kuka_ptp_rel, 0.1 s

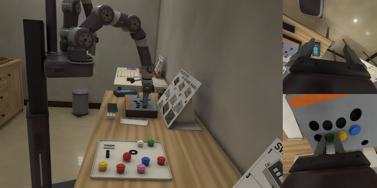R joints -9 43 46 69 -1 22 29, 460 -126 931, 0 0 -100, 33 94 0, 28. L joints 46 5 9 136 0 30 -46, 235 372 1169, 0 0 -100, 0 100 0, 94. Torso joints 881. Base. Camera -138 -1321 1380, 41 87 -28, 91 -41 7

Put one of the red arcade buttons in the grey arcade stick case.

R: PTP_REL {A1 0.03, A2 -0.43, A3 -0.03, A4 0.28, A5 0.00, A6 0.19, A7 -0.03}
